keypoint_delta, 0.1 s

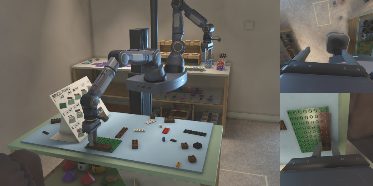R -261 670 1259, 0 100 0, -34 0 -94, 31. L 496 402 2034, 0 100 0, -55 0 -83, 110. Base. Camera 719, -1 31 95, 100 3 0

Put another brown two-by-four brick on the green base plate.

R501494500504500508498500491 L500500500500500500500501500 B500500500
